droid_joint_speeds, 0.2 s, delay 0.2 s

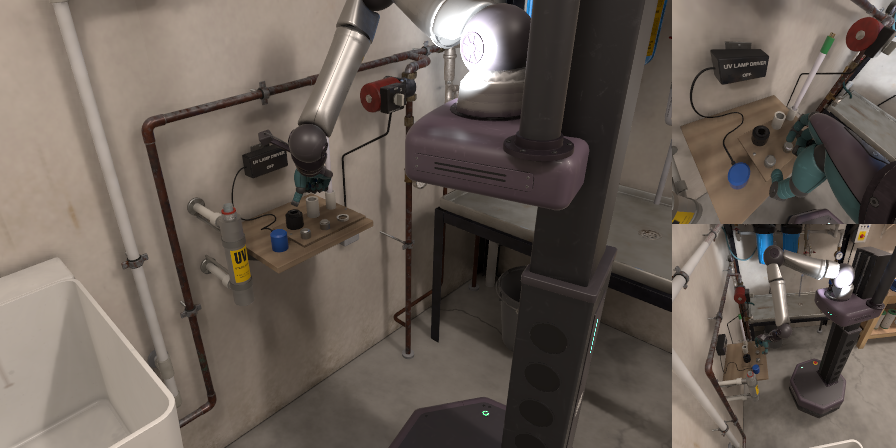R joints 24 77 40 110 54 -74 -1, 519 -12 131, 32 7 -94, 30 -95 4, 29, tips 16 15 113, 17 73 107, 6 44 73, -10 40 66, -21 39 59. Torso joints 856. Base. Camera -236 842 663, 54 -70 -47, -81 -58 -6

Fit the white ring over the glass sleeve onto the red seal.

[0.19, 0.06, -0.33, -0.33, 0.07, 0.48, -0.67, 0.72, 0.001, -0.017, -0.004, -0.003, 0.022, 0.004, 0.000, 0.000, 0.010, 0.000, -0.002, 0.007, 0.001, 0.000, 0.006, 0.000, 0.000, 0.000, 0.00]
